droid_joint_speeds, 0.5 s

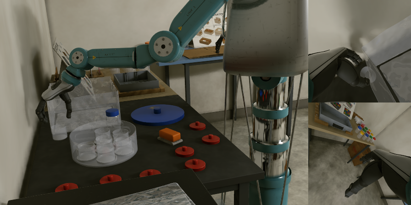R joints -22 44 23 112 49 -59 0, 356 -466 942, 0 0 -100, 100 0 0, 96, tips 15 -12 123, 21 106 124, 4 106 125. L joints 35 20 9 54 -7 -56 45, 568 503 878, 11 -8 -99, -58 -82 0, 61, tips 15 -9 125, 24 -84 125, 6 -85 126. Torso joints 425. Base. Camera -342 1220 1262, 55 -78 -31, -83 -56 -6

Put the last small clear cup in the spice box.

[0.00, 0.00, 0.00, 0.00, 0.00, 0.00, 0.00, 0.00, 0.000, 0.000, 0.000, 0.000, 0.000, 0.000, 0.000, 0.000, 0.000, 0.08, -0.01, -0.02, -0.33, -0.06, 0.26, 0.07, 0.55, 0.000, -0.012, 0.000, 0.000, 0.014, 0.000, 0.000, 0.017, 0.000, 0.000, 0.000, 0.000, 0.000]
